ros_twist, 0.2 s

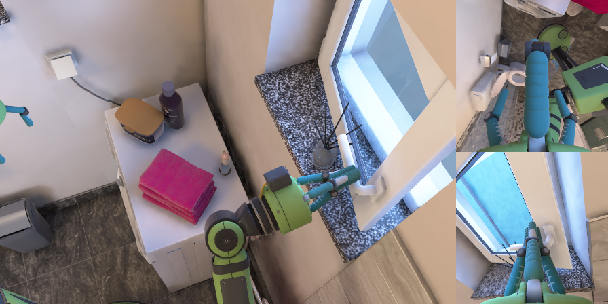R 527 -487 790, 72 -67 18, -69 -70 17, 2. L 404 214 588, 0 0 -100, 0 -100 0, 102. Camera 183 -410 1430, 42 17 -89, 41 -91 1

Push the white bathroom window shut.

right_twist: {linear: {x: 0.082, y: -0.139, z: 0.008}, angular: {x: -0.05, y: -0.02, z: -0.01}}
right_gripper: {position: 0.000}
left_twist: {linear: {x: 0.000, y: 0.000, z: 0.000}, angular: {x: 0.00, y: 0.00, z: 0.00}}
left_gripper: {position: 0.102}
